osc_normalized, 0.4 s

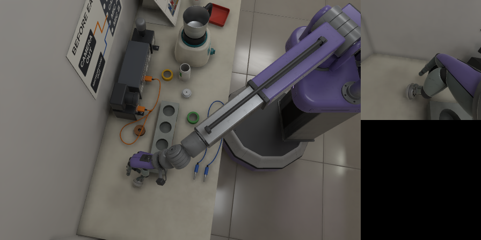R 763 446 56, 32 39 -86, 89 -44 13, 11, tips 15 26 122, 15 69 123, 6 36 87, -9 31 78, -18 32 70. Base. Camera 604 600 1169, -2 -32 -95, -100 1 2

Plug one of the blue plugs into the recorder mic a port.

[0.033, 0.061, 0.079, 0.000, 0.000, 0.000, 0.75, 0.000, 0.000, 0.000, 0.000, 0.000, 0.000, 0.000, 0.000, 0.000, 0.000, 0.000, 0.000, 0.000, 0.000, 0.000, 0.000, 0.000, 0.000]
